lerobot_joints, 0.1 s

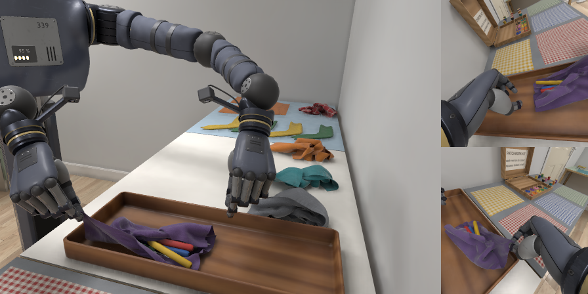R joints 46 34 -66 116 14 -82 106, 541 -72 96, 23 40 -88, 88 -47 2, 0, tips 15 41 123, 17 53 124, 7 45 63, -10 42 56, -22 42 51. L joints 80 29 -92 55 112 -47 -21, 692 146 102, -13 -17 -98, -78 63 -1, 10, tips 15 -29 125, 15 -64 125, 6 -44 74, -10 -40 66, -21 -39 59. Torso joints 659. Base. Camera 1056 -220 401, -69 64 -34, 67 74 4
{"right_j1.pos": 46.0, "right_j2.pos": 34.4, "right_j3.pos": -65.7, "right_j4.pos": 116.1, "right_j5.pos": 14.5, "right_j6.pos": -82.3, "right_j7.pos": 106.4, "right_grip.pos": 0, "right_thumb_x.pos": 15.4, "right_thumb_y.pos": 40.7, "right_thumb_z.pos": 122.6, "right_index_x.pos": 16.7, "right_index_y.pos": 52.9, "right_index_z.pos": 123.6, "right_middle_x.pos": 6.6, "right_middle_y.pos": 44.8, "right_middle_z.pos": 62.8, "right_ring_x.pos": -10.5, "right_ring_y.pos": 42.5, "right_ring_z.pos": 56.0, "right_little_x.pos": -22.0, "right_little_y.pos": 42.1, "right_little_z.pos": 51.1, "left_j1.pos": 80.1, "left_j2.pos": 29.4, "left_j3.pos": -92.1, "left_j4.pos": 54.8, "left_j5.pos": 111.6, "left_j6.pos": -46.7, "left_j7.pos": -20.9, "left_grip.pos": 10, "left_thumb_x.pos": 15.1, "left_thumb_y.pos": -29.0, "left_thumb_z.pos": 124.9, "left_index_x.pos": 15.1, "left_index_y.pos": -64.0, "left_index_z.pos": 125.4, "left_middle_x.pos": 6.3, "left_middle_y.pos": -43.7, "left_middle_z.pos": 74.4, "left_ring_x.pos": -9.8, "left_ring_y.pos": -40.0, "left_ring_z.pos": 66.0, "left_little_x.pos": -21.4, "left_little_y.pos": -39.1, "left_little_z.pos": 59.5, "t1.pos": 658.9, "forward.pos": 0.0, "left.pos": 0.0, "turn_left.pos": 0.0}

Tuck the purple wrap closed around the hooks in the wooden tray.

{"right_j1.pos": 46.2, "right_j2.pos": 33.9, "right_j3.pos": -65.7, "right_j4.pos": 116.4, "right_j5.pos": 14.4, "right_j6.pos": -83.0, "right_j7.pos": 106.5, "right_grip.pos": 0, "right_thumb_x.pos": 16.8, "right_thumb_y.pos": 52.0, "right_thumb_z.pos": 118.5, "right_index_x.pos": 18.6, "right_index_y.pos": 42.0, "right_index_z.pos": 118.8, "right_middle_x.pos": 6.6, "right_middle_y.pos": 44.8, "right_middle_z.pos": 62.7, "right_ring_x.pos": -10.5, "right_ring_y.pos": 42.4, "right_ring_z.pos": 55.7, "right_little_x.pos": -21.5, "right_little_y.pos": 42.1, "right_little_z.pos": 50.9, "left_j1.pos": 79.9, "left_j2.pos": 28.6, "left_j3.pos": -93.0, "left_j4.pos": 61.0, "left_j5.pos": 109.8, "left_j6.pos": -43.7, "left_j7.pos": -17.4, "left_grip.pos": 9, "left_thumb_x.pos": 15.1, "left_thumb_y.pos": -30.0, "left_thumb_z.pos": 124.8, "left_index_x.pos": 14.8, "left_index_y.pos": -63.9, "left_index_z.pos": 125.4, "left_middle_x.pos": 6.2, "left_middle_y.pos": -44.0, "left_middle_z.pos": 74.0, "left_ring_x.pos": -10.0, "left_ring_y.pos": -39.9, "left_ring_z.pos": 65.4, "left_little_x.pos": -20.8, "left_little_y.pos": -39.3, "left_little_z.pos": 59.5, "t1.pos": 658.7, "forward.pos": 0.0, "left.pos": 0.0, "turn_left.pos": 0.0}
